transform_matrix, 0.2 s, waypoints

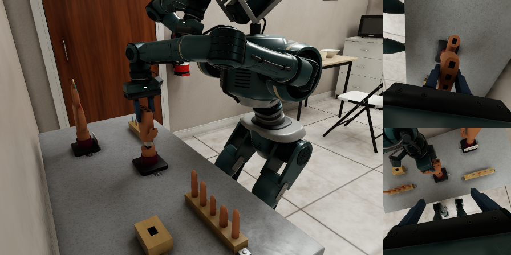R 294 -87 368, 43 0 -90, -2 -100 0, 110. L 464 -27 191, 0 0 -100, 100 2 0, 34. Base. Camera 740 773 510, -45 -80 -40, -87 50 -3
right matrix: 0.905 -0.015 0.426 0.294 -0.014 -1.000 -0.005 -0.087 0.426 -0.002 -0.905 0.368; gripper: 0.110
left matrix: -0.020 1.000 -0.001 0.464 1.000 0.020 0.005 -0.027 0.005 -0.001 -1.000 0.191; gripper: 0.034
base: 0.000 0.000 0.000

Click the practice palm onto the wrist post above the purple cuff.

right matrix: 0.905 -0.015 0.426 0.294 -0.014 -1.000 -0.005 -0.086 0.426 -0.002 -0.905 0.368
left matrix: -0.020 1.000 -0.001 0.462 1.000 0.020 0.003 -0.030 0.003 -0.001 -1.000 0.185; gripper: 0.000
